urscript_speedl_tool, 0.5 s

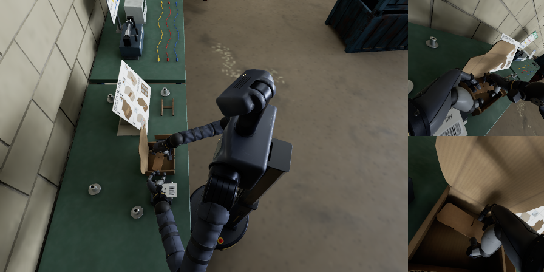R -183 1235 607, 0 100 0, -99 0 13, 29, tips 17 17 107, 16 78 108, 6 45 65, -10 42 58, -22 41 52. L -153 1116 442, 32 41 86, 95 -20 -26, 20, tips 15 -29 125, 24 -64 125, 7 -64 125, -10 -40 66, -21 -39 60. Base. Camera 1284, 6 85 52, 100 -7 0

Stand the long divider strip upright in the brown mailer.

speedl(in_tool([-0.026, -0.001, -0.105, -0.22, -0.14, -0.11]), a=5) # right
rq_move(218) # right
set_thumb([0.000, 0.000, 0.000]) # right
set_index([0.000, 0.000, 0.000]) # right
set_middle([0.000, 0.000, 0.000]) # right
set_ring([0.000, 0.000, 0.000]) # right
set_little([0.000, 0.000, 0.000]) # right
speedl(in_tool([0.000, 0.000, 0.000, 0.00, 0.00, 0.00]), a=5) # left
rq_move(204) # left
set_thumb([0.000, 0.000, 0.000]) # left
set_index([0.000, 0.000, 0.000]) # left
set_middle([0.000, 0.000, 0.000]) # left
set_ring([0.000, 0.000, 0.000]) # left
set_little([0.000, 0.000, 0.000]) # left
set_base([0.000, 0.000, 0.000])
